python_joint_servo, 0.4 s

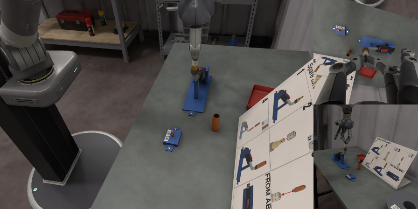R joints 36 42 66 76 -70 102 -98, 664 26 240, 0 0 -100, -6 100 0, 2, tips 0 -14 175, 30 105 172, 0 12 177, -30 98 175. Torso joints 662. Camera 708 -630 629, -21 71 -68, 98 19 -9
arm.servo_j([0.635, 0.741, 1.157, 1.335, -1.223, 1.783, -1.714])
arm.gripper.move(0.002)
arm.move_thumb(0.000, -0.014, 0.175)
arm.move_index(0.030, 0.105, 0.172)
arm.move_middle(0.000, 0.012, 0.177)
arm.move_ring(-0.030, 0.098, 0.175)
torso.move(0.662)

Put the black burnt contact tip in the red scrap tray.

arm.servo_j([0.653, 0.776, 1.220, 1.335, -1.294, 1.820, -2.505])
arm.gripper.move(0.000)
arm.move_thumb(0.000, 0.019, 0.155)
arm.move_middle(0.000, -0.038, 0.141)
arm.move_ring(-0.030, 0.098, 0.176)
torso.move(0.663)
